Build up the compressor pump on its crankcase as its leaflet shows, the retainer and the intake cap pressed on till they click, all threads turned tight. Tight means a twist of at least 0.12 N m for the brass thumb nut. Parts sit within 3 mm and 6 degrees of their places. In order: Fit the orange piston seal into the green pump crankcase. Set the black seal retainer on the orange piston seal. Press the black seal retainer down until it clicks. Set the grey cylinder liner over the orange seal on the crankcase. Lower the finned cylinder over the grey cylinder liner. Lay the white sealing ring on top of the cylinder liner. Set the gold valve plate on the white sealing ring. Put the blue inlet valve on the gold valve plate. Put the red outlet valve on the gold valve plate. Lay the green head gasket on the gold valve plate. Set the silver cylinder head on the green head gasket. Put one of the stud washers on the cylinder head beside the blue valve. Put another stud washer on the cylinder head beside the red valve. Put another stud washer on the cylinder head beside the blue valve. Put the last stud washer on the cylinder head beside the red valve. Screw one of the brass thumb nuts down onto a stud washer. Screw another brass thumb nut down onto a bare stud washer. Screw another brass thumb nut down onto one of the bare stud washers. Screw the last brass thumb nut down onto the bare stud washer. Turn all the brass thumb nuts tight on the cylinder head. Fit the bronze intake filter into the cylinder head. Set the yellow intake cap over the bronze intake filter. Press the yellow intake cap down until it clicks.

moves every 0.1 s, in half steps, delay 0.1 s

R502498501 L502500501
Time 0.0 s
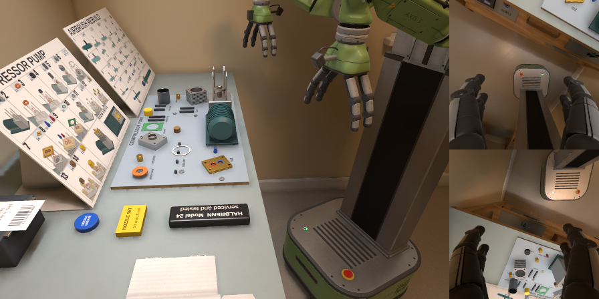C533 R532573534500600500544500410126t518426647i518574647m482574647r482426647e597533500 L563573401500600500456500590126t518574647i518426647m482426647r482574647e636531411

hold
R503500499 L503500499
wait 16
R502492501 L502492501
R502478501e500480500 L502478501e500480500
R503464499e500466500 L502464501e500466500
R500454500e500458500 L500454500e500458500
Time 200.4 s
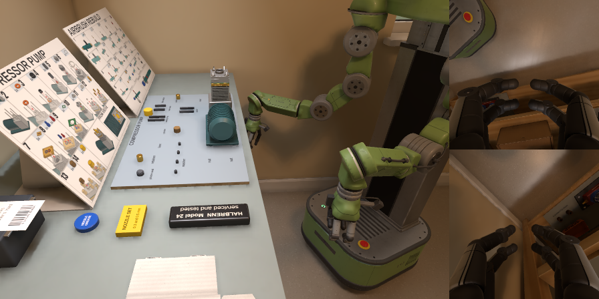C533 R534708580492600502439497421026t518479647i518521646m482521647r482479647e608640545 L580667394500600500480500402016t518516630i518484630m482485631r482515631e645624432

R500498500
hold
R499498497
hold
R500498500
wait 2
L500502500
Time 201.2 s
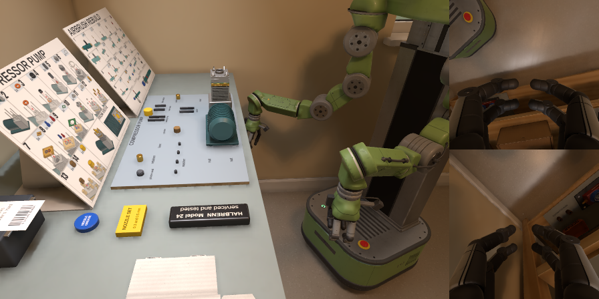C533 R534708580492600502439497421026t518479647i518521646m482521647r482479647e607639545 L580667394500600500480500402016t518516630i518484630m482485631r482515631e645624432

R503506499e500502500 L500506500e498506499
R501514498e500508500 L502514501e500514500
R500522500e500516500 L502522501e500520500
R500526500e499522502 L503528499e500524500
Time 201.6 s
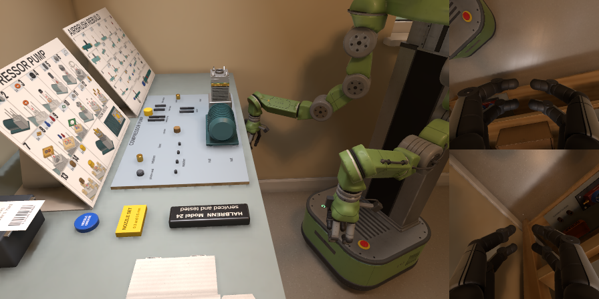C533 R533711580492600502439497421026t518479647i518521646m482521647r482479647e607641545 L580670394500600500480500402016t518516630i518484630m482485631r482515631e645626432

R502528501e500524500 L503528499e501526498
R502524501e500524500 L502524501e500526500
R502522501e500524500 L502522501e498524499
R500522500e500524500 L502524501e498524499
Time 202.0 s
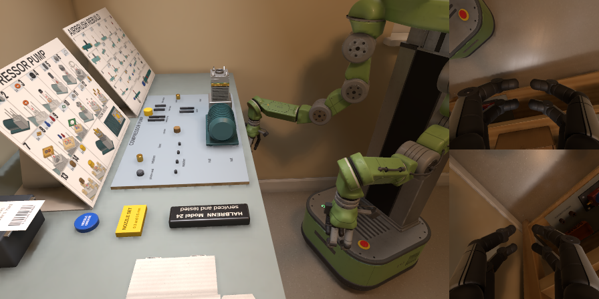C533 R534716580492600502439497421026t518479647i518521646m482521647r482479647e607646546 L580675394500600500479500402016t518516630i518484630m482485631r482515631e645631432

R501522498e500524500 L502524501e499524497
R501520498e500524500 L500522500e498522499
R502522501e500524500 L500522500e499522497
R500522500e500524500 L503524499e499524497
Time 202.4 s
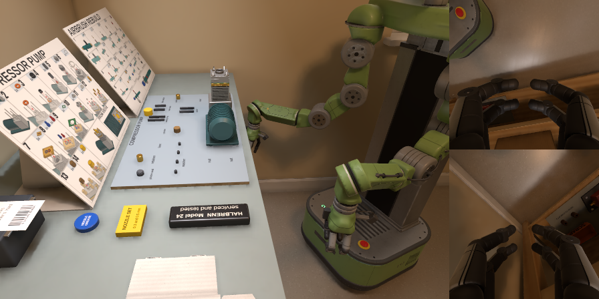C533 R534721580492600502439497421026t518479647i518521646m482521647r482479647e607651545 L580680394500600500480500402016t518516630i518484630m482485631r482515631e645636432

R500524500e500524500 L503524499e501526498
R500524500e500524500 L502524501e498526499
R502522501e500524500 L500522500e498524499
R502522501e500524500 L500524500e498524499
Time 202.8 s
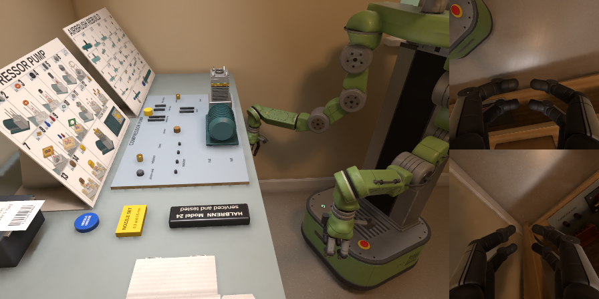C533 R533727580492600502439497421026t518479647i518521646m482521647r482479647e607656546 L580686394500600500480500402016t518516630i518484630m482485631r482515631e645642432

R502522501e500524500 L503522499e501522498
R501522498e500524500 L502522501e500522500
R500520500e500522500 L502520501e498522499
R500520500e500522500 L500522500e498522499
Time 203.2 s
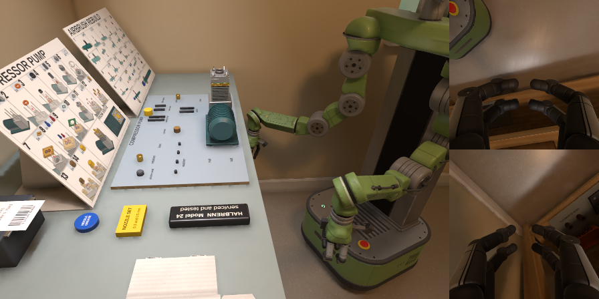C533 R534731580492600502439497421026t518479647i518521646m482521647r482479647e607661545 L580690394500600500480500402016t518516630i518484630m482485631r482515631e645646432

R502520501e500522500 L501522498e499522497
R503520499e500522500 L503522499e499522497
R501522498e500522500 L502522501e500524500
R500522500e500522500 L502522501e500524500
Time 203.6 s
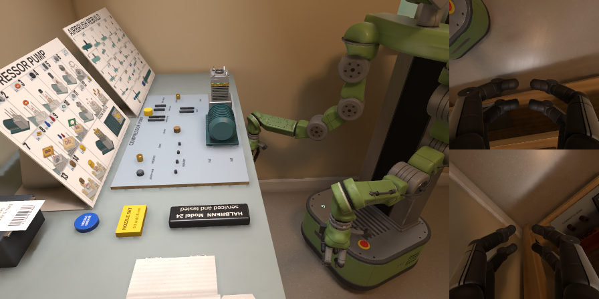C533 R534736580492600502439497421026t518479647i518521646m482521647r482479647e607666545 L580695394500600500480500402016t518516630i518484630m482485631r482515631e645651432

R500522500e500522500 L500522500e498522499
R500518500e500522500 L500518500e499520497
R500518500e500522500 L502518501e498520499
R502520501e500522500 L503522499e501522498
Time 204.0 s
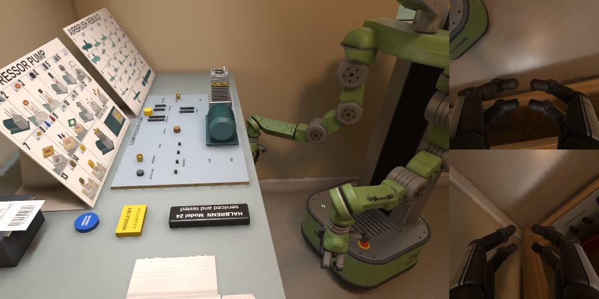C533 R533741580492600502439497421026t518479647i518521646m482521647r482479647e607670545 L580700394500600500480500402016t518516630i518484630m482485631r482515631e645656432

R502522501e500522500 L503524499e501524498
R500520500e500522500 L500520500e499522497
R500520500e500522500 L500520500e498522499
R500520500e500522500 L502522501e500522500
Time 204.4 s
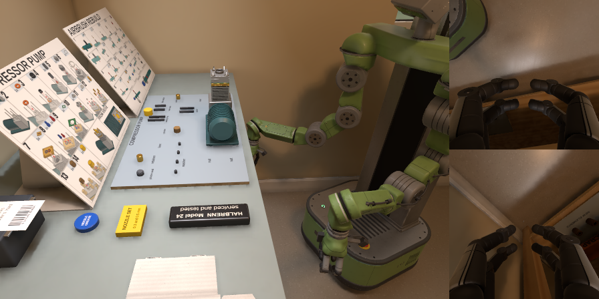C533 R533745580492600502439497421026t518479647i518521646m482521647r482479647e607675546 L580704394500600500480500402016t518516630i518484630m482485631r482515631e645660432

R503522499e500522500 L502524501e500522500
R500520500e500522500 L502518501e498520499
R500520500e500522500 L500520500e499522497
R500520500e500522500 L501522498e499524497
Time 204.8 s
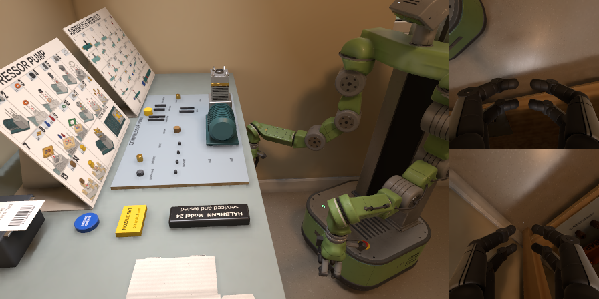C533 R533750580492600502439497421026t518479647i518521646m482521647r482479647e607680546 L580709394500600500480500402016t518516630i518484630m482485631r482515631e645665432

R503522499e500522500 L502524501e501524498
R502520501e500522500 L502518501e500520500
R500520500e500522500 L500518500e498520499
R500520500e500522500 L501522498e499522497
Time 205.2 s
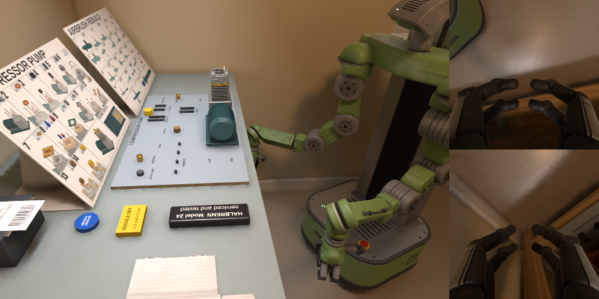C533 R534755580492600502439497421026t518479647i518521646m482521647r482479647e607684545 L580713394500600500480500402016t518516630i518484630m482485631r482515631e645670432

R500522500e500522500 L502524501e501524498
R500518500e500522500 L502520501e500522500
R500518500e500522500 L500520500e498520499
R502520501e500522500 L500520500e499520497
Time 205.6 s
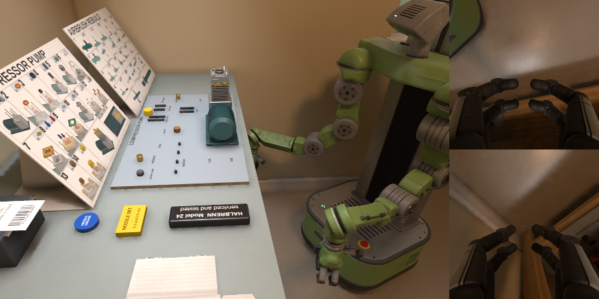C533 R534759580492600502439497421026t518479647i518521646m482521647r482479647e607689545 L580718394500600500480500402016t518516630i518484630m482485631r482515631e645674432

R502522501e500522500 L502522501e501522498
R500522500e500522500 L503522499e501524498
R501522498e500522500 L503522499e499524497
R501520498e500522500 L500520500e499522497
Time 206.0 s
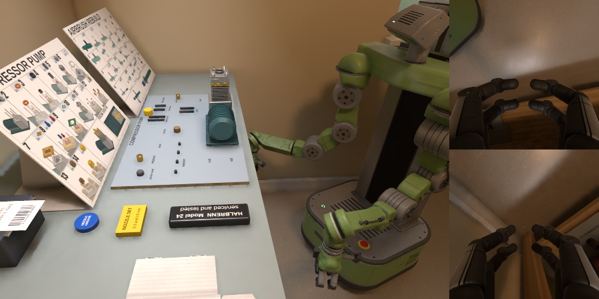C533 R534764580492600502439497421026t518479647i518521646m482521647r482479647e607694546 L580723394500600500480500402016t518516630i518484630m482485631r482515631e645679432

R500520500e500522500 L500520500e498520499
R500520500e500522500 L500520500e498520499
R500520500e500522500 L502522501e500522500
R502520501e500522500 L502520501e500522500
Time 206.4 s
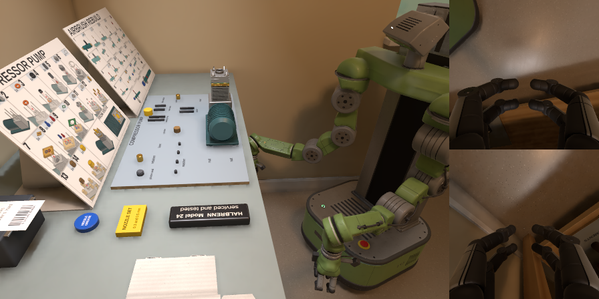C533 R534768580492600502439497421026t518479647i518521646m482521647r482479647e607698545 L580727394500600500480500402016t518516630i518484630m482485631r482515631e645683432

R502518501e500520500 L502520501e499522497
R500518500e500520500 L500518500e499520497
R500520500e500520500 L500522500e499520497
R500520500e500520500 L500520500e501520498
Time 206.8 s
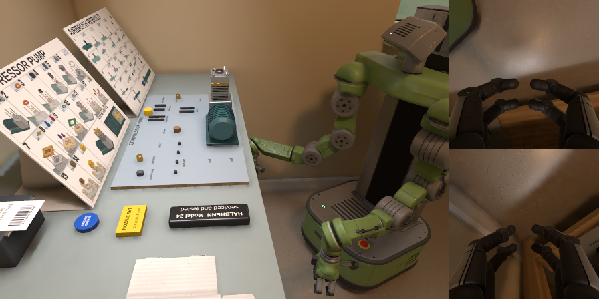C533 R534773580492600502439497421026t518479647i518521646m482521647r482479647e607702546 L580732394500600500480500402016t518516630i518484630m482485631r482515631e645688432

R500518500e500520500 L503520499e501520498
R500516500e500520500 L501516498e499520497
R500518500e500520500 L500520500e499520497
R503518499e502520501 L500518500e500520500
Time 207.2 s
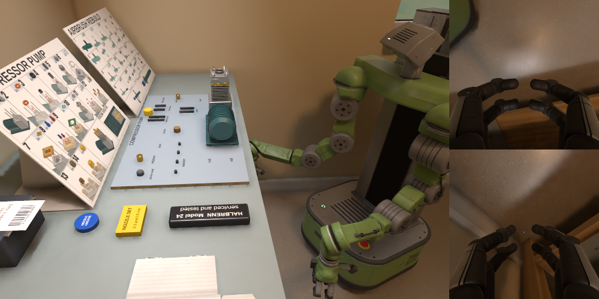C533 R534777580492600502439497421026t518479647i518521646m482521647r482479647e607707546 L580736394500600500480500402016t518516630i518484630m482485631r482515631e645692432

R500518500e500520500 L502518501e500520500
R500518500e500520500 L502518501e500520500
R500520500e500520500 L502520501e500520500
R500520500e500520500 L500520500e499520497
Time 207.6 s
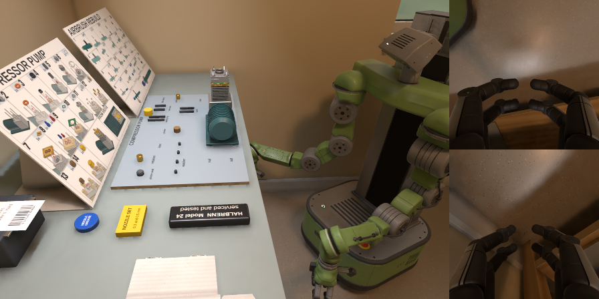C533 R534781580492600502439497421026t518479647i518521646m482521647r482479647e607711545 L580740394500600500480500402016t518516630i518484630m482485631r482515631e645696432

R500518500e500520500 L500520500e499520497
R500518500e500520500 L500520500e499520497
R502518501e502520501 L502518501e501520498
R502518501e500520500 L503518499e501520498
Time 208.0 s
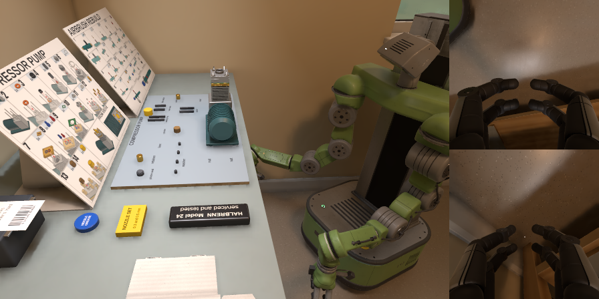C533 R534785580492600502439497421026t518479647i518521646m482521647r482479647e607715546 L580744394500600500480500402016t518516630i518484630m482485631r482515631e645701432

R500518500e500520500 L501518498e499518497
R500514500e500518500 L500514500e499516497
Re501516498 L500508500e498512499
Re500512500 Le498508499
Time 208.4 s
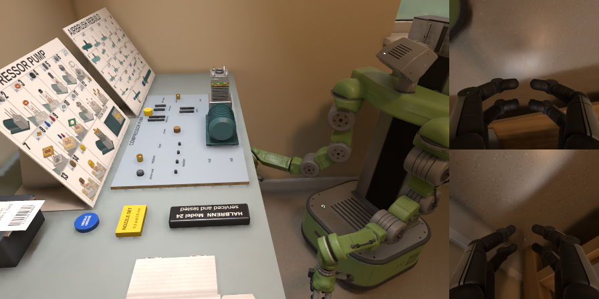C533 R534788580492600502439497421026t518479647i518521646m482521647r482479647e607719545 L580747394500600500480500402016t518516630i518484630m482485631r482515631e645704432

hold
R501500498
hold
R500500500t500502500m500499500r500501500
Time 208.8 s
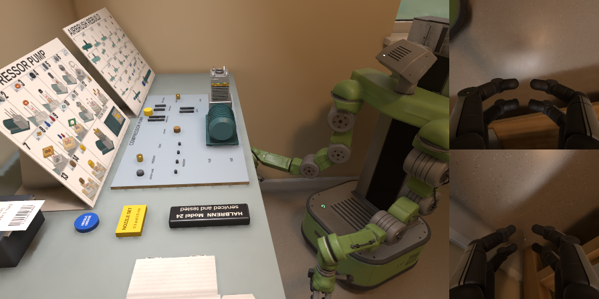C533 R534788580492600502439497421026t518479647i518521646m482521647r482479647e608720545 L580748394500600500480500402016t518516630i518484630m482485631r482515631e644704432

R495508502t500505500i500496500m500495500r500505500
R490518504500502500500
R482530506498504499500i500496500
R476538510t500503499m500497499r500503499
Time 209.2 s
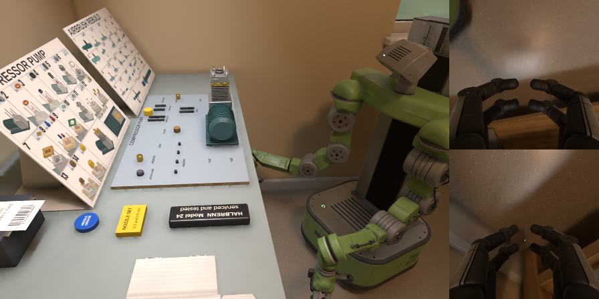C533 R532792581493600501437496422018t518484647i518517646m482516647r482484647e605720547 L580748394500600500480500402016t518516630i518484630m482485631r482515631e644704432

R474544511500504500500t500501500m500499500r500501500
R474544511500506500500i500499500
R476540510
R481538509
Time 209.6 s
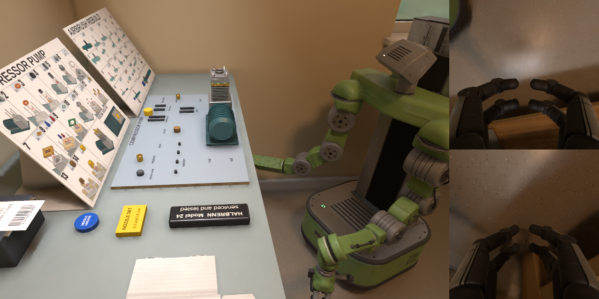C533 R526801583494600501435497424015t518485647i518516646m482516647r482485647e597719550 L580748394500600500480500402016t518516630i518484630m482485631r482515631e644704432

R485534509
R490528509499502502500
R496516505
R499504502
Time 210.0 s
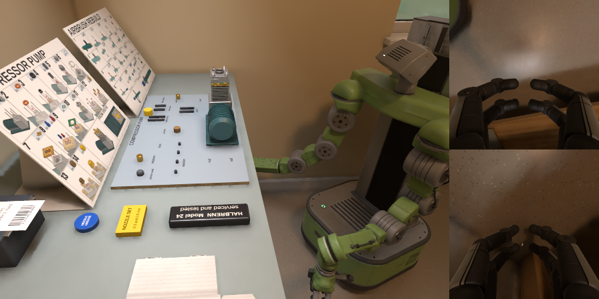C533 R524808585493600500434496425015t518485647i518516646m482515647r482485647e593718553 L580748394500600500480500402016t518516630i518484630m482485631r482515631e644704432

hold
R500498500
hold
R500504500e498506499 L502506501e500506500
R500518500e498518499 L502518501e500520500
R500530500e498532499 L500530500e500532500
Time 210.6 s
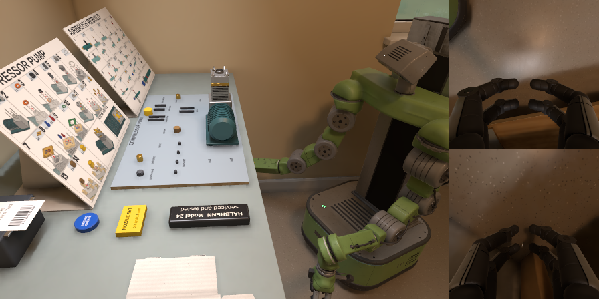C533 R524809585493600501434496425015t518485647i518516646m482515647r482485647e593719553 L580749394500600500480500402016t518516630i518484630m482485631r482515631e645706432

R500530500e500534500 L500530500e498532499
R500518500e500522500 L500520500e500522500
hold
hold
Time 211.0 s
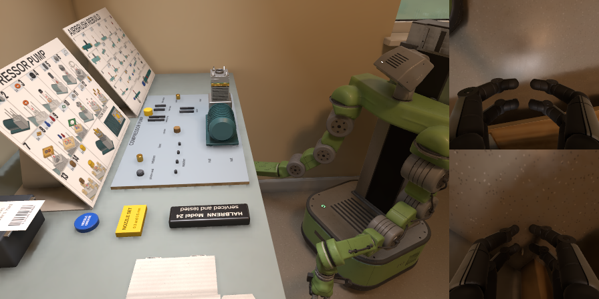C533 R524814585493600501434496425015t518485647i518516646m482515647r482485647e593724553 L580754394500600500480500402016t518516630i518484630m482485631r482515631e644711432

hold
hold
R495500507
R491500511
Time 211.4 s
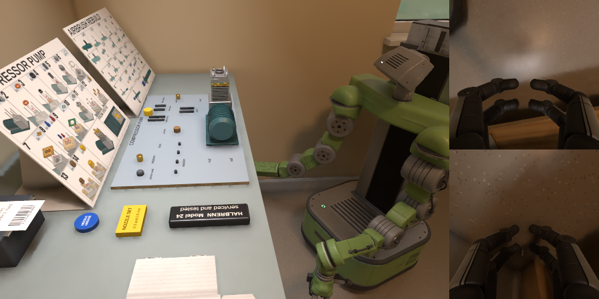C533 R523814585493600501434496425015t518485647i518516646m482515647r482485647e592724553 L580754394500600500480500402016t518516630i518484630m482485631r482515631e644711432

R489500517
R489502517503500499500
R488504514
R492506508
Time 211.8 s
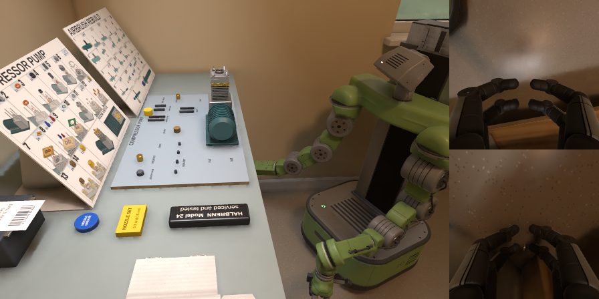C533 R521815588494600501435497424015t518485647i518516646m482515647r482485647e588721556 L580754394500600500480500402016t518516630i518484630m482485631r482515631e644711432

hold
R499500502
Rt500499500
hold
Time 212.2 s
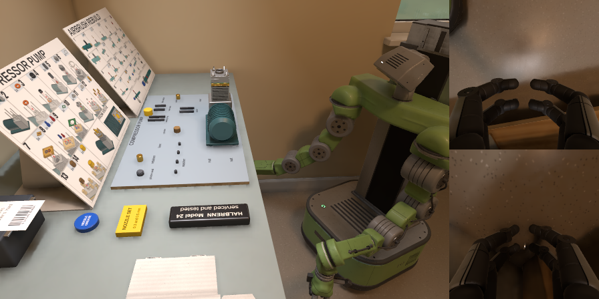C533 R520815589494600502434497425015t518485646i518516646m482515647r482485647e587721556 L580754394500600500480500402016t518516630i518484630m482485631r482515631e644711432

Rt500502500i500498500m500497500r500503500
Rt500504500i500496500m500495500r500505500
R501498498m500495500r500505500
Rt500505500i500496500m500495500r500505500
Rt500505500i500496500m500495500r500505500
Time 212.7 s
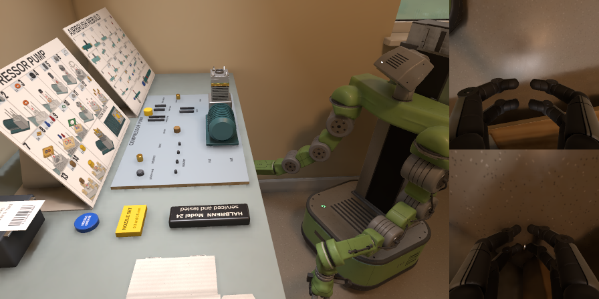C533 R520815589494600502434497425007t518489646i518512646m482511647r482489647e587721556 L580754394500600500480500402016t518516630i518484630m482485631r482515631e644711432

Ri500496500m500495500r500505500
Rt500505500i500496500m500495500r500505500
Ri500496500m500499500r500501500
Ri500496500
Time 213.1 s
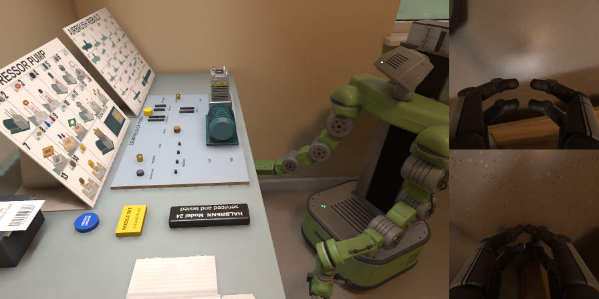C533 R520815589494600502434497425000t518494647i518509647m482508648r482492648e587721556 L580754394500600500480500402016t518516630i518484630m482485631r482515631e644711432

R502500501t500502499i500497499m500495498r500505498
Rt500503498i500495498m500492497r500508497
hold
Rt500506497i500490495m500487494r500513494
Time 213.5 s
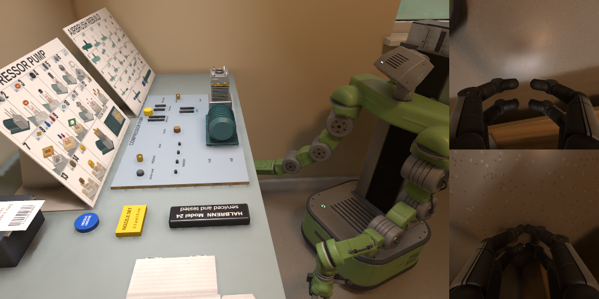C533 R521816589494600502434497425000t518495646i518508647m482507647r482493647e587721556 L580754394500600500480500402016t518516630i518484630m482485631r482515631e644711432

R501498498t500511495i500485492m500482491r500518491
R503492497i500485492r500518491
R509484495t500510495m500482491
R518478488
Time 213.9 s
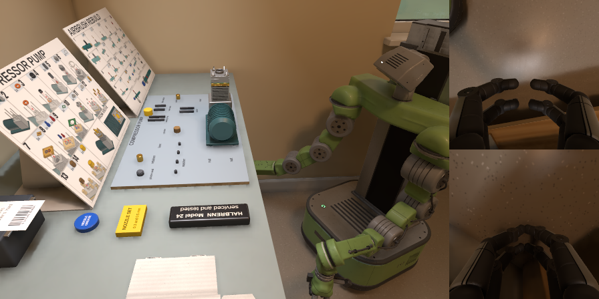C533 R521814588494600502434497425000t518496646i518507646m482506647r482494647e589722555 L580754394500600500480500402016t518516630i518484630m482485631r482515631e644711432

R528476479
R533478477
R533478477
R528482479t500507496i500489495m500486493r500514493
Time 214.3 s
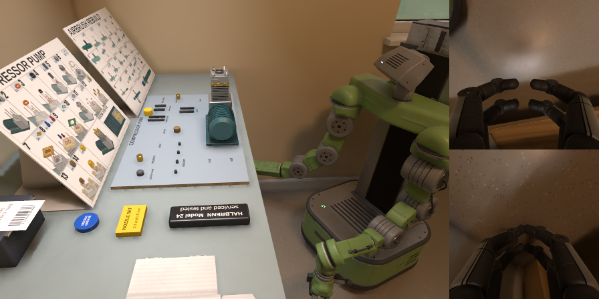C533 R528810584493600502434497425000t518496646i518507646m482506647r482494647e598726550 L580754394500600500480500402016t518516630i518484630m482485631r482515631e644711432

R522486483t500501499i500498499m500494498r500506498
R513490490
Rt500501499i500498499
Rm500493497r500507497
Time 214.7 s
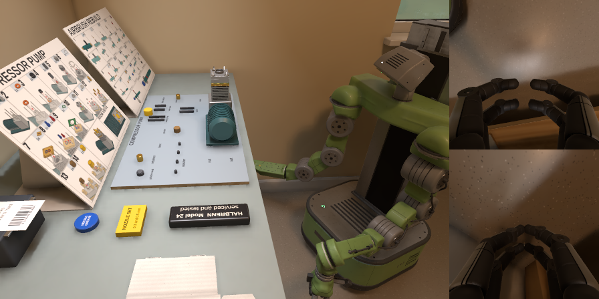C533 R531808582493600502434497425000t518494646i518508646m482507647r482493647e602727548 L580754394500600500480500402016t518516630i518484630m482485631r482515631e644711432

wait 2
R500496500 L502496501
R500490500e499490502 L502490501e500490500
R500482500e499482502 L500482500e500482500
R500474500e499474502 L501474498e498476499
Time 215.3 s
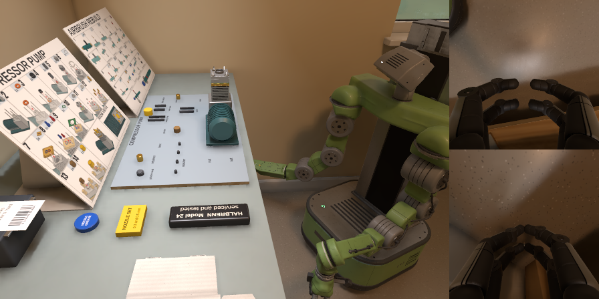C533 R531807582494600502434497425000t518494646i518507646m482507647r482493647e602725548 L580752394500600500480500402016t518516630i518484630m482485631r482515631e645709432

R500470500e499470502 L501470498e500470500
R500462500e499462502 L500464500e500464500
R500456500e499458502 L500458500e500458500
R500452500e500456500 L500450500e500454500
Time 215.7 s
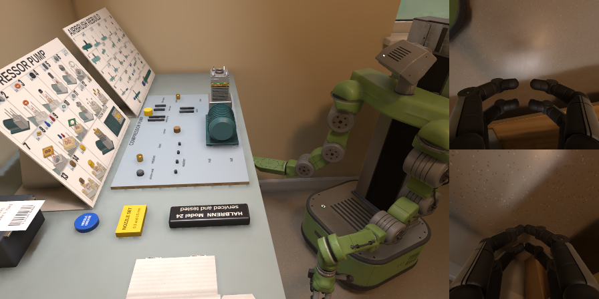C533 R531800582494600502434497425000t518494646i518507646m482507647r482493647e602717548 L580746394500600500480500402016t518516630i518484630m482485631r482515631e644701432

R502446501e502456501 L502446501e498452499
R502442501e502454501 L502444501e498450499
R500446500t500503499e500452500 L500448500e498450499
R500452500e499452502 L500452500e498452499
